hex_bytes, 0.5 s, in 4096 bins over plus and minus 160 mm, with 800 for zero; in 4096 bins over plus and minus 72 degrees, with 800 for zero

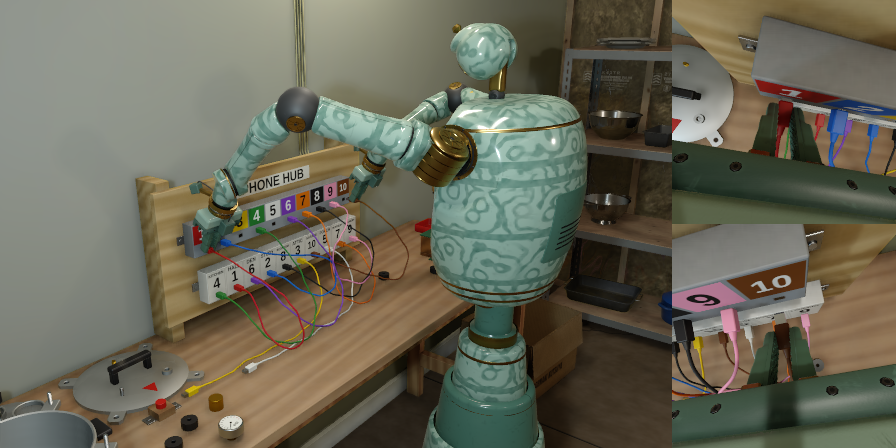R 51 540 1884, -40 86 32, 64 1 77, 14. L -332 545 1476, -38 87 31, 65 1 76, 14. Base. Camera 818, -1 32 95, 100 2 0

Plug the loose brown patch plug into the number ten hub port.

800800800800800800FF9800800800800800800FF18028007FE
